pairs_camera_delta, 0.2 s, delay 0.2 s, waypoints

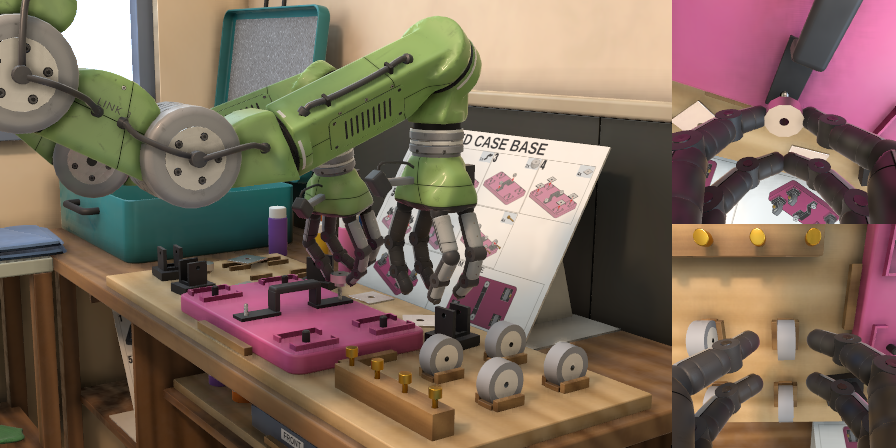R 110 69 1083, -1 98 19, -56 -16 82, 34, tips 18 -25 147, 18 25 147, -18 25 147, -18 -25 146. L 16 64 1345, 13 93 35, -79 -12 60, 21, tips 18 18 146, 18 -19 146, -18 -6 142, -18 6 142. Base. Camera 404, 0 -98 -19

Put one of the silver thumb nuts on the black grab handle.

R: position x=+0 y=+0 z=+0 rotation rx=+0.0 ry=+0.0 rz=+0.1 grip=-1 thumb thumb_x=+0 thumb_y=+0 thumb_z=+0 index index_x=+0 index_y=+1 index_z=+0 middle middle_x=+0 middle_y=+0 middle_z=+0 ring ring_x=+0 ring_y=+0 ring_z=+0 | L: position x=+0 y=+10 z=+2 rotation rx=-0.2 ry=+0.2 rz=+0.1 grip=-14 thumb thumb_x=+0 thumb_y=-14 thumb_z=-5 index index_x=+0 index_y=+20 index_z=-7 middle middle_x=+0 middle_y=+7 middle_z=-3 ring ring_x=+0 ring_y=-7 ring_z=-3 | base forward=+0 left=+0 turn_left=+0.0
